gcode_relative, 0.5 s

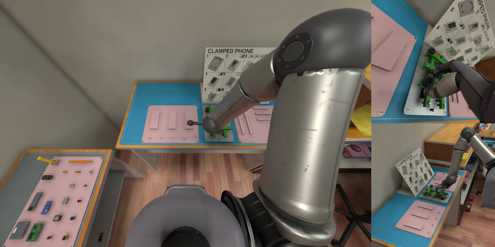R 433 -121 57, -1 -1 -100, 91 -41 0, 21, tips 8 20 105, 20 54 105, 5 54 105, -9 36 47. Base. Head 0 59. Camera 120 0 602, 51 0 -86, 0 -100 0

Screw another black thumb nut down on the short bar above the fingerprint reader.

G91 G1 X-0.5 Y0.5 Z-0.2 A0.1 B-0.3 C54.9 S30.1
M100 (thumb) 3.7 -1.5 0.1
M100 (index) 0.1 5.1 0.0
M100 (middle) 0.0 4.9 0.1
M100 (ring) 0.3 -1.5 6.6
